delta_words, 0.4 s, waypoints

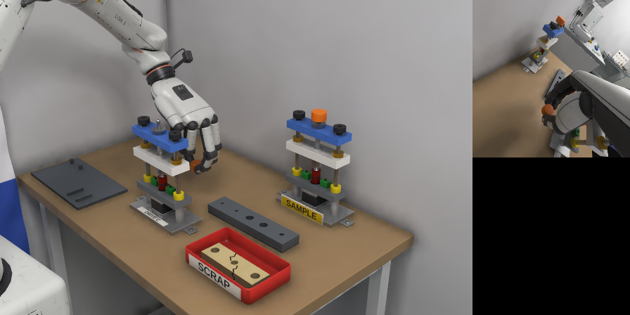R -97 567 1195, 0 100 0, 72 0 -69, 22, tips 22 44 176, 34 89 178, 9 87 178, -14 60 79, -31 60 72. Base. Camera 651, 0 42 91, 100 1 0

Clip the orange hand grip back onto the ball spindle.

R left 13 up 148 near 20 ccw 18 close 15t502523493i498487496m499489495r500501500l501500500 B500500500
